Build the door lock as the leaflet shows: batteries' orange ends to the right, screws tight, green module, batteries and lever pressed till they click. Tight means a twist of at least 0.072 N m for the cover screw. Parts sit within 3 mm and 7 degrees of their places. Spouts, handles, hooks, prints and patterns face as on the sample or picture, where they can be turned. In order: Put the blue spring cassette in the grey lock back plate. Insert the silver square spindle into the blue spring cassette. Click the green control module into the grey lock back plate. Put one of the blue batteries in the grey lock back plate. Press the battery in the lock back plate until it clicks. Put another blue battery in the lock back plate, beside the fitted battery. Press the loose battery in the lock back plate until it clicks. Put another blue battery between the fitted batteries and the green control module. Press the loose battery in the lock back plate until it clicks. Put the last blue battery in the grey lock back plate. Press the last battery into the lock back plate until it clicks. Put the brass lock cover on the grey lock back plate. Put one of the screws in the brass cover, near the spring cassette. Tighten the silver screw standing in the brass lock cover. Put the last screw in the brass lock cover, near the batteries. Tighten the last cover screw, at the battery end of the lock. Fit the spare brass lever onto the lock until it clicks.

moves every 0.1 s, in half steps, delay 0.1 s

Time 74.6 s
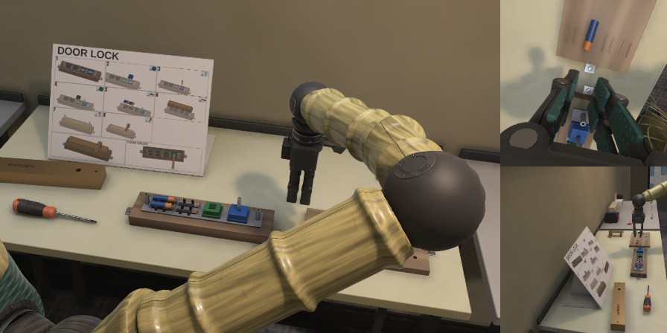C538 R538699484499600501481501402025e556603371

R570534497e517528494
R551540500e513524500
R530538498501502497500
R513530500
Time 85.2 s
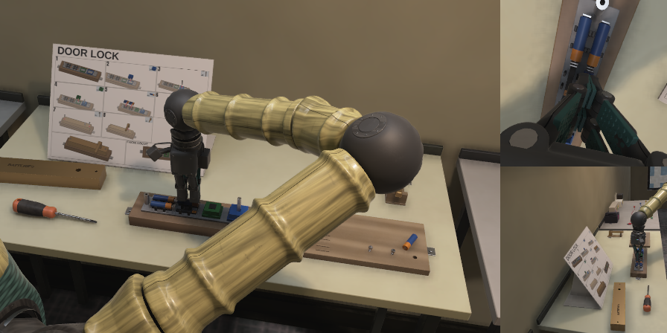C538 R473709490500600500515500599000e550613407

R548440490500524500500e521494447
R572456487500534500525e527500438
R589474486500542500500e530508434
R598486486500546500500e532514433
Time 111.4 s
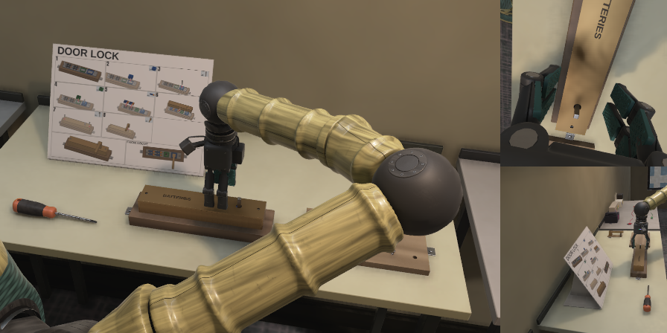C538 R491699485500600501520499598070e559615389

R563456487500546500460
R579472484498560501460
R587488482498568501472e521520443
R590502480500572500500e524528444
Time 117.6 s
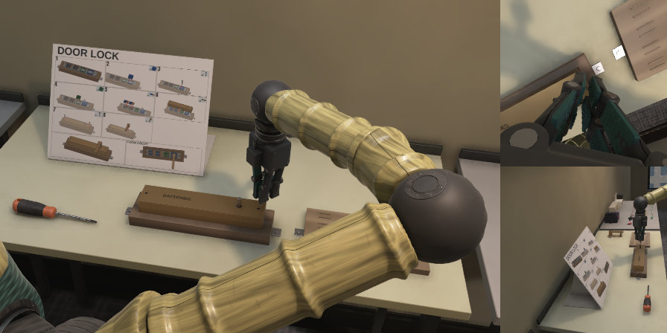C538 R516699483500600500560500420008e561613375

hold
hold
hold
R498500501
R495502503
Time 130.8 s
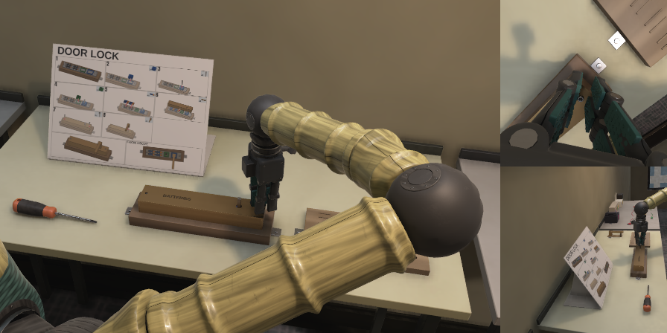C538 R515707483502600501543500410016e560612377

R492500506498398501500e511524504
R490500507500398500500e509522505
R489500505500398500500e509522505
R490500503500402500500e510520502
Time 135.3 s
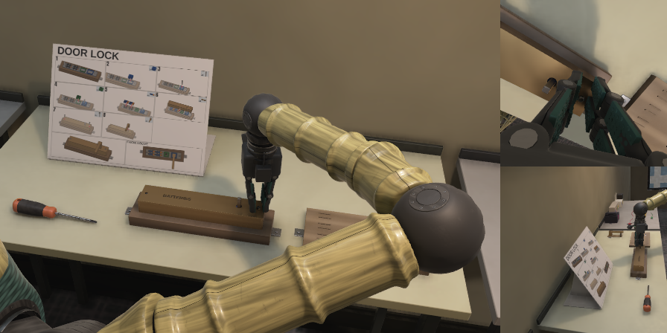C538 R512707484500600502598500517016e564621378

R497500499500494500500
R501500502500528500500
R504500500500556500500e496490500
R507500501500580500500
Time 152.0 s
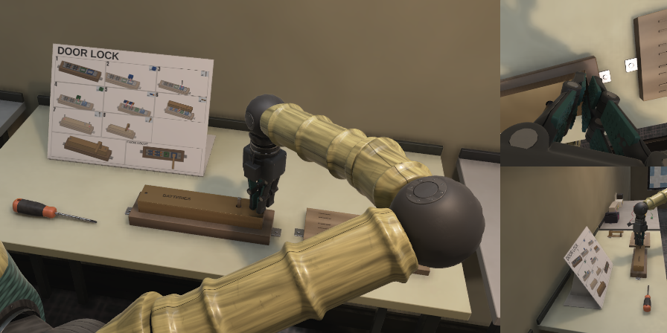C538 R515707484501600501571500429008e563618378

R504500489500602500500e489476496
R502500490500600500500e489476496
R501500488500600500500e488474497
R499500489500602500500e485472496
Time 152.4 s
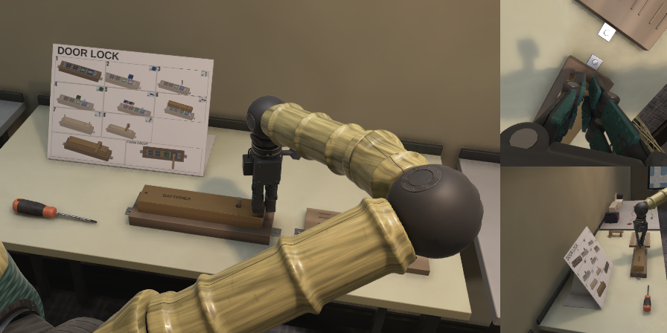C538 R515707482502600500501500400008e561613377

R497500488500600500500e484470499
R496500491500588500500e484472499
R496500493500572500510e487476500
R497498495500544500508e491486500
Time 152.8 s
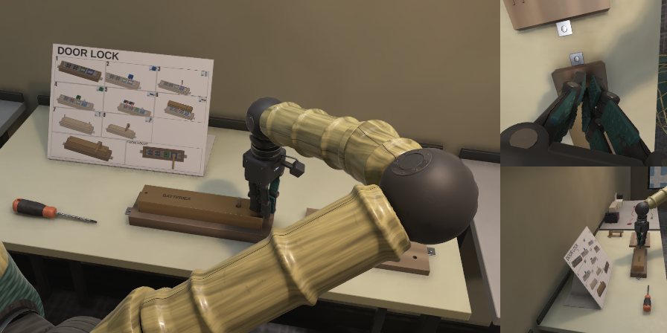C538 R515707480501600499436500423008e557606377

hold
hold
hold
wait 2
R501498502500464500500
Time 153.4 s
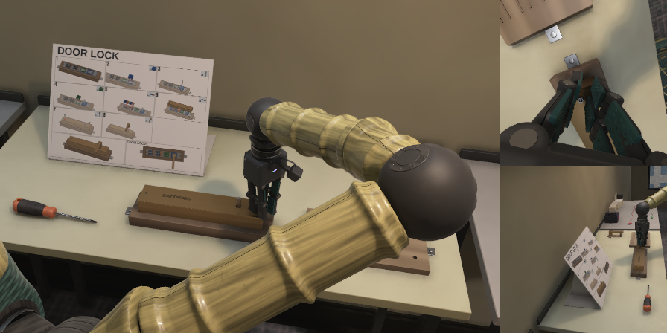C538 R515707479501600499427500432016e556605376

R503498505500428500500e515524499
R504498509499410498500e518532500
R503500510499404498500e517532503
R501500511500400500500e514530502
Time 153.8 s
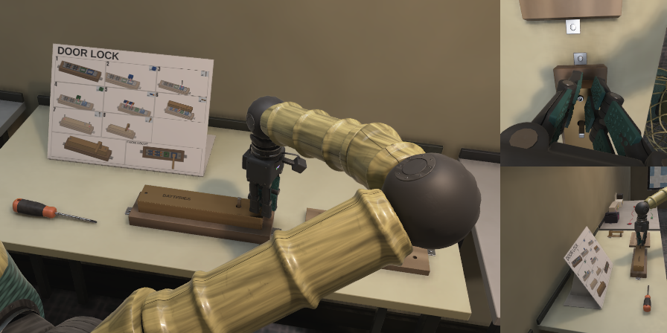C538 R515707480502600499464500407016e559609376

R498500510500398500500e512526503
R495500509500398500500e512526505
R494500510498398501500e512524505
R494498510500400500500e508522507
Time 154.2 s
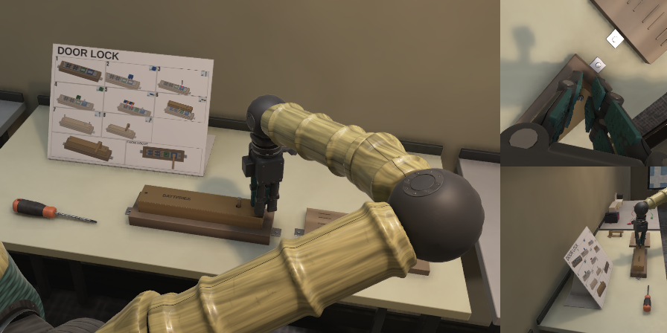C538 R515707482502600501539500408016e562615377

R492500506499400498500e509520505
R491498504499398498500e509520505
R488500503500398500500e508520503
R487502502500400500500e507520501
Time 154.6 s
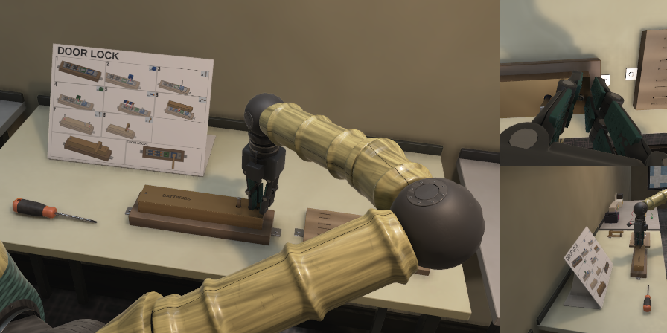C538 R514706484501600501592499462016e564619378

R488502499500404500500e507520501
R490500498498410501500e507516501
R495502498500434500484e504510500
R497502499500472500500
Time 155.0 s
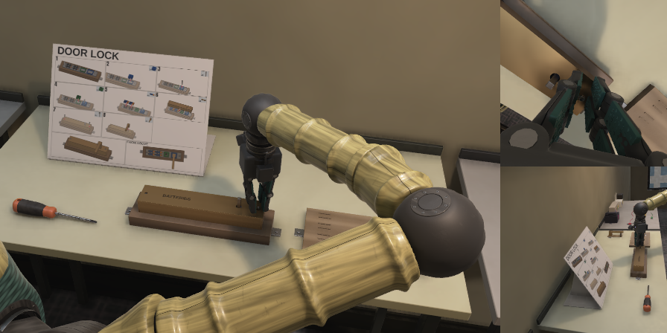C538 R512707484499600501594500533016e565623378

R500500500500514500500
R504500503500552500500e498494501
R505500502500580500500
R507500501500594500500e495484498
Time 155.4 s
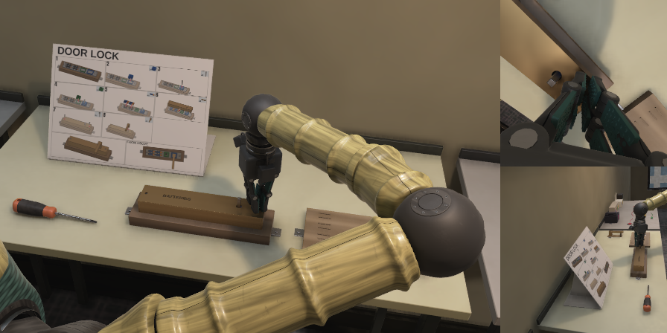C538 R512707484499600502596500528007e565623379

R508500498500600500500
R509500496502602499500e493482495
R509500496502602499500e493484495
R508500494500602500500e493482495
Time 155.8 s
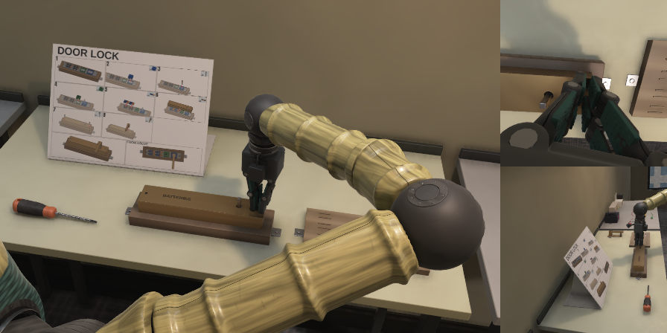C538 R514707484501600502590500456007e564619378

R505500493500602500500e491478495
R505500491500600500500e489476496
R504500489502600499500e488476497
R501500488501602497500e488474497
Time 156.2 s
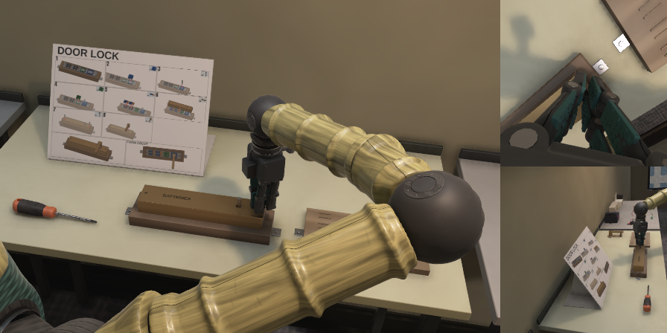C538 R515707483501600500533500406007e562615377

R499500489499602498500e486472498
R497500490499600498500e484470499
R496500491499594498500e482468500
R496500491499582498510e483470502
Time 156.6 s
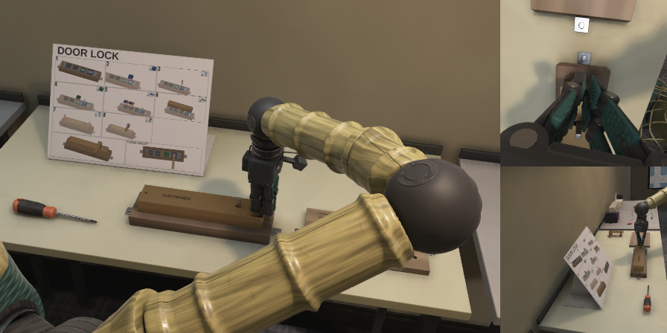C538 R515707480501600499458500409007e559609376

R497498495499550498508
hold
hold
hold
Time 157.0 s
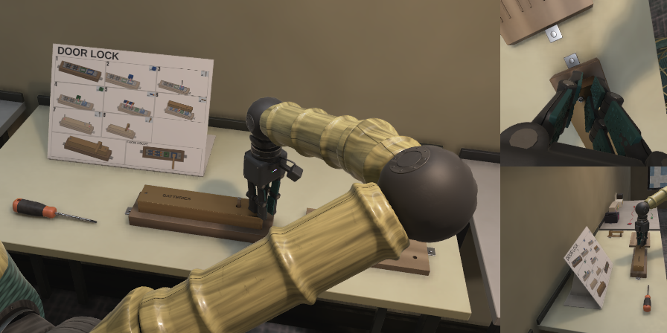C538 R515707479501600499426499432015e557605376

hold
hold
R501498502500466500500
R503496505500432500500e514522497
R504498507500414500500
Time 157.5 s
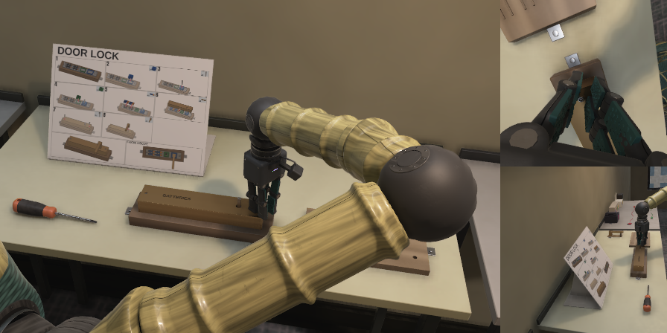C538 R515707480501600499434500425015e557606376

R503500510500404500500e516530501
R501500511500400500500e517534503
R498502510500398500500e515530504
R497502508499402498500e511524504
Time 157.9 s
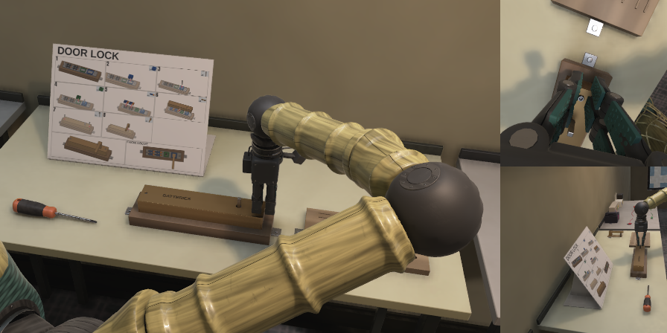C538 R515707482501600500499500400015e561612377

R495502509499412498500
R495502507500434500484
R496502502500468500500
R501502497500508500500e504504498
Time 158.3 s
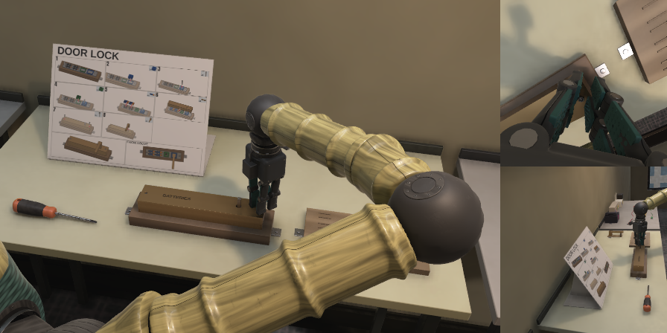C538 R515707483501600501560500420012e562616378

R502500495500546500500e499496498
R503500492500574500500
R502500490500592500500e491480495
R499500489500598500500e491480495
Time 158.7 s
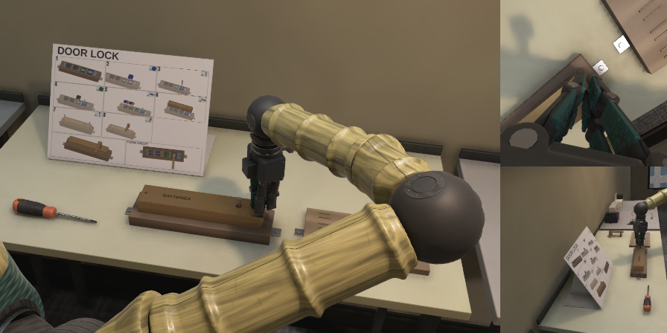C538 R515707483501600501536500407007e562615377

R499500489500590500500e489476496
R497500490502578499500e488478497
R496500493499562498500e490482498
R497500495499550498500
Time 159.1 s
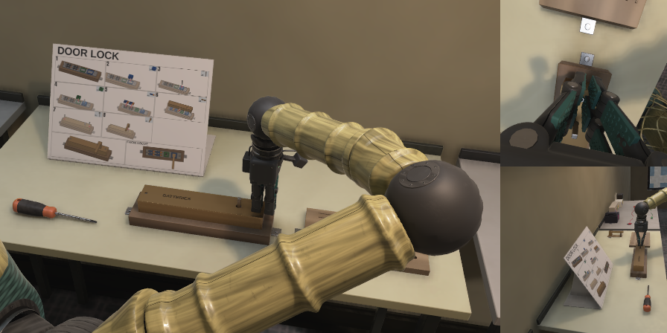C538 R515707481501600500471500404007e560610376

R497500495500544500500
R497500495500542500500
R497500495499542498500e492486502
R496500495499538498500
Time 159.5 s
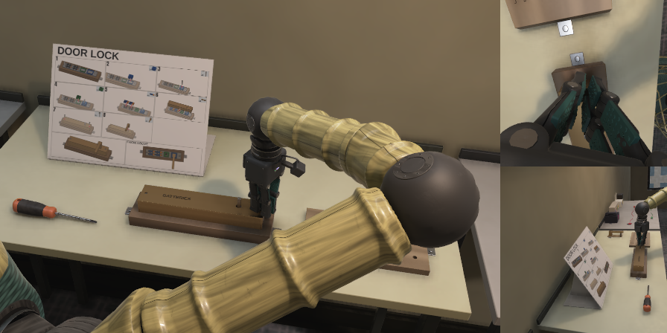C538 R515707480501600499440500420007e558607376

R496500497500522500500
hold
R499500498
hold
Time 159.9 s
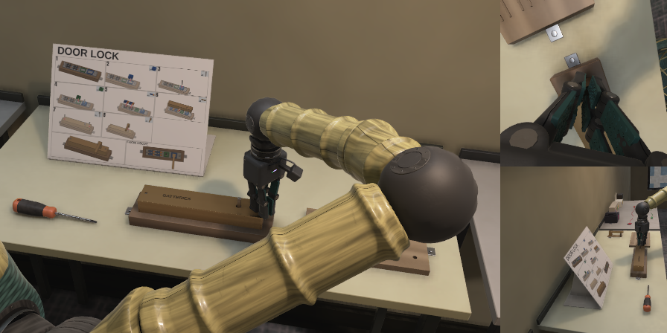C538 R515707479501600499427500432007e557605376

R499500498499502498510
R499500498499502498508
hold
hold
R500500500500490500500
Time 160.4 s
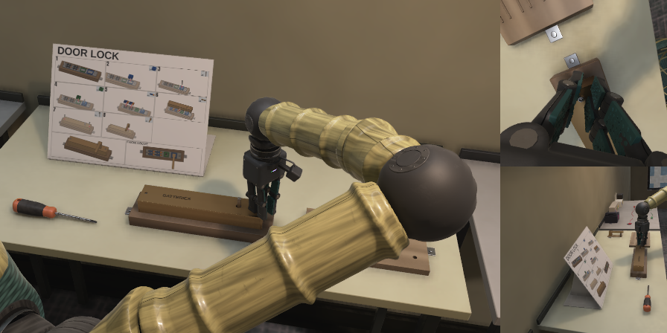C538 R515707479501600499426500432015e556605376

R502498504500454500500e511518499
R504498507498420501500
R504498509497404499500e517530503
R503498510499400498500e518532500
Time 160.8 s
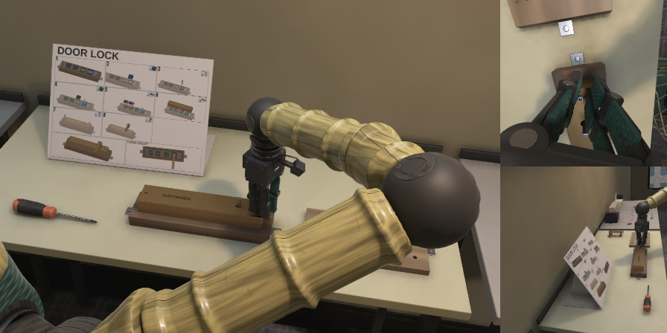C538 R515707480501600499452500412015e558608376

R498500510500400500500e514528502
R498500510500400500500e512526503
R496502511500400500500e513526503
R495502509500402500500e509522505
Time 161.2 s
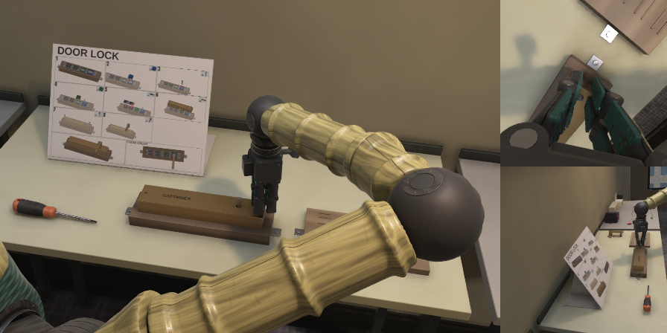C538 R515707482502600500527500404015e562614377

R494502505500426500484e506516504
R496502502500466500500
R499502498500502500500
R501500497500528500500
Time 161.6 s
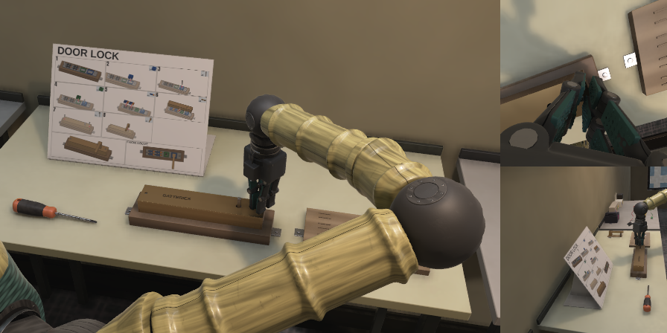C538 R515707484501600501571500430008e563618377

R503500496500540500500
R503500496499544498500e497492499
R503500496499544498500
R502500495500544500500
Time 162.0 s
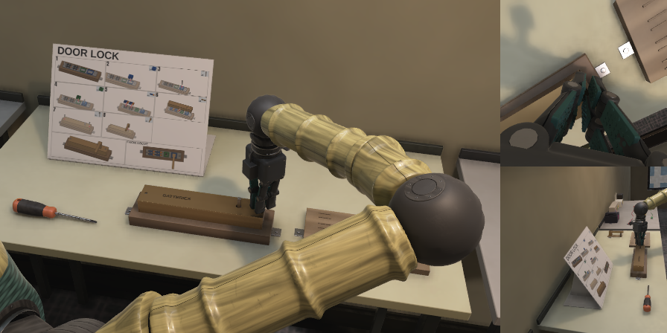C538 R515707483501600501551500414007e562616377

R502500495500546500500
R502500495500546500500e496492500
R502500495500544500500
R502500495500544500500
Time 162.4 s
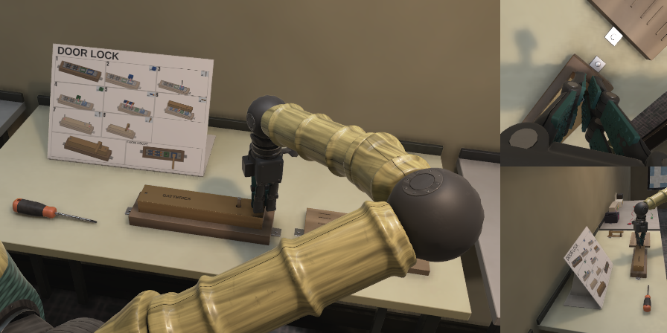C538 R515707482501600501520500402007e561614377

R499500494499544498500e494488501
R499500494499544498500
R499500494500536500500
R498500496
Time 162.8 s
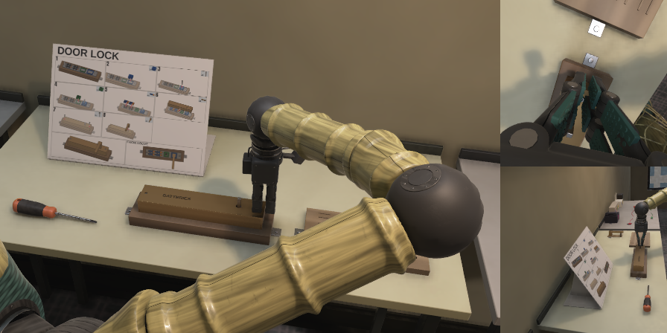C538 R516707481502600500488500401007e560612376

hold
hold
R499498498500502500510
hold
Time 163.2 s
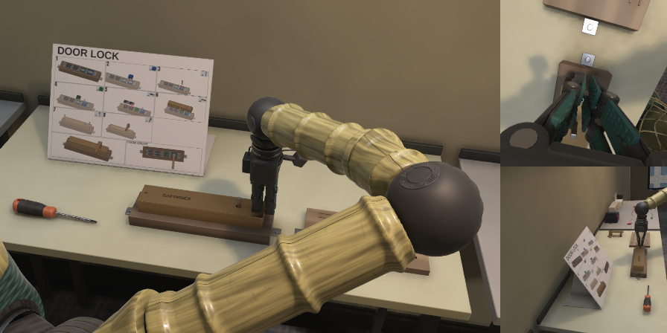C538 R516707481501600500480500402007e560611376

hold
R498498501
hold
hold
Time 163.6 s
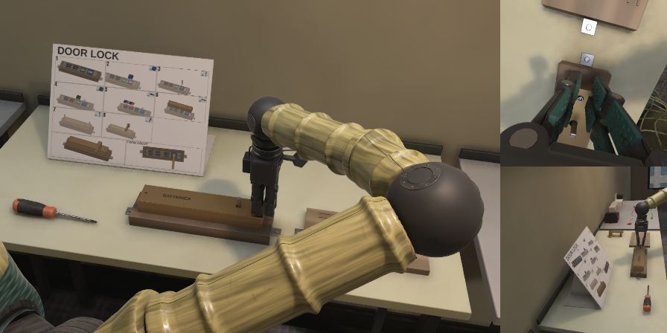C538 R516707481501600500480500402017e560611376

hold
R502486499
R510472497
R527472491498498501500e510508475
R551480486498498501506e518522464
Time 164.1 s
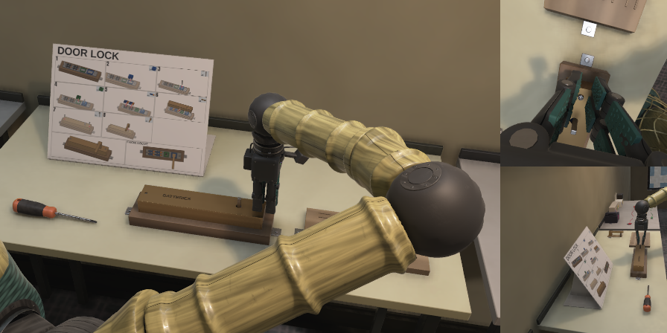C538 R517704481501600500480501402017e560610374

R578494482500498500500e524534453
R593506477e525542447
R599512474500498500500e525546447
R601514475e524548448
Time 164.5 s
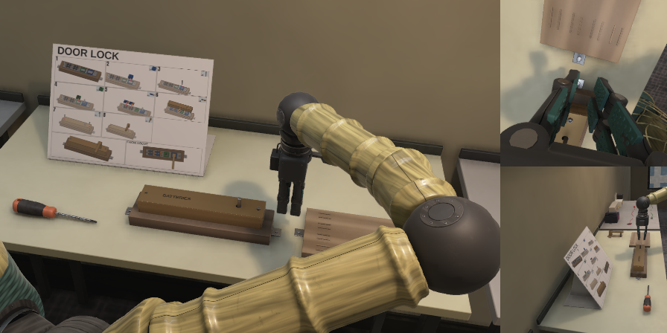C538 R532702477501600500481500402023e565617364

R603516474499498498500e521548452
R603516474499498498500e517546458
R603516474499498498500e515542462
R601516475500496500500e512538465
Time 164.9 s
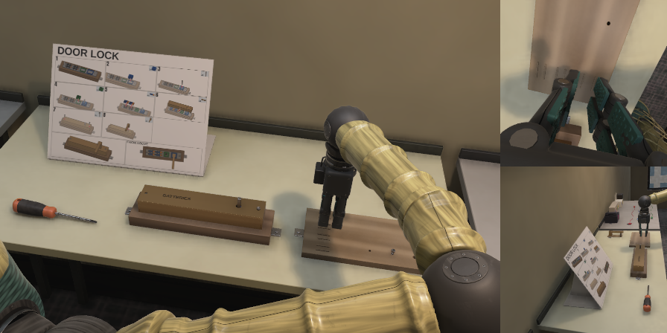C538 R555705471500600500483500401023e570628353

R600514473e511538468
R599514476499498498500e510538475
R586514480e506526486
R567512483499498498500
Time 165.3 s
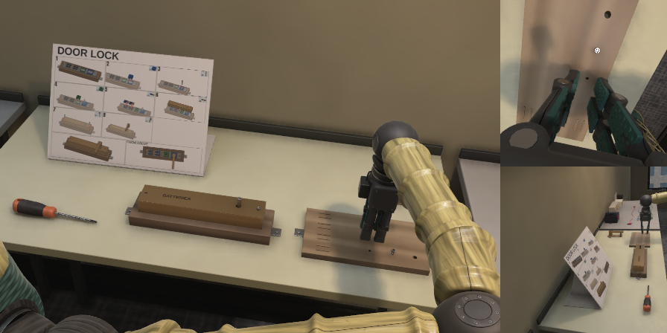C538 R578709466499600500485500401023e572637346

R548506488
R530506492
R516506497
R508506498
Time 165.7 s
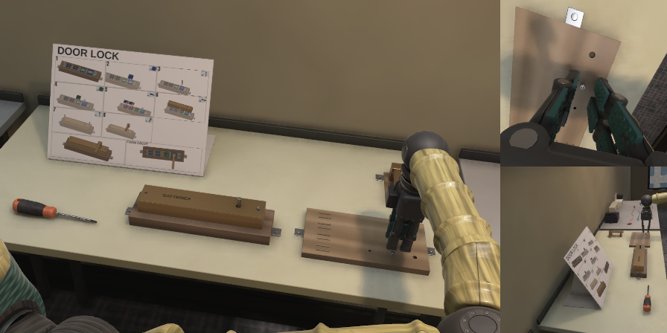C538 R590712463499600500486500401023e573640344

hold
hold
hold
hold
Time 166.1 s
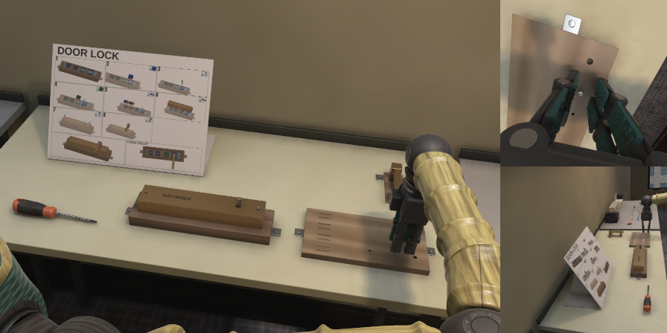C538 R591713462500600500486500401023e573640344

hold
R496500502
hold
hold
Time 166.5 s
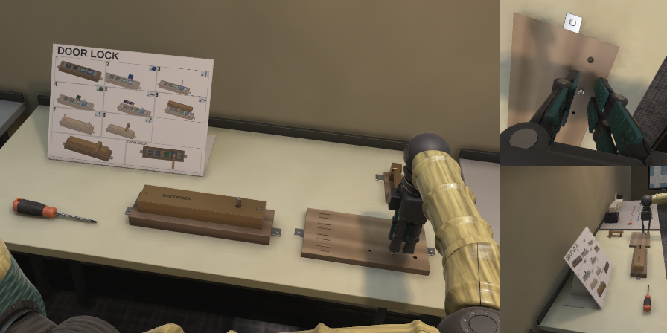C538 R591712463500600500486500401023e573640344

hold
hold
hold
hold
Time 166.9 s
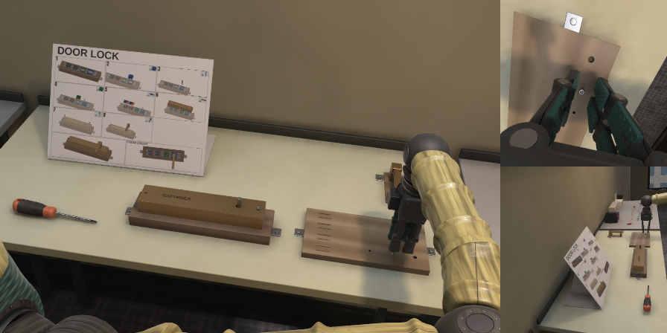C538 R591713463500600500486500401023e573640344

hold
hold
hold
R496508500
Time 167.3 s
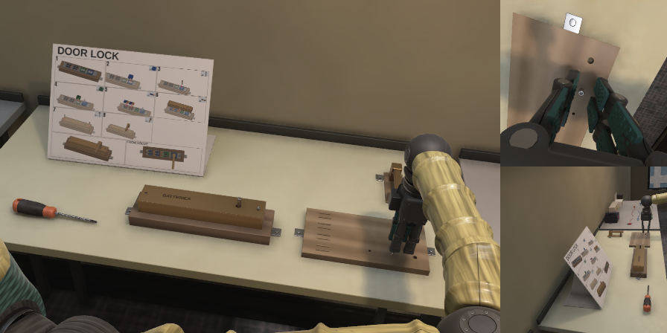C538 R591713462500600500486500401023e573640344

R497518499
R498520501
R500516500
R500514500
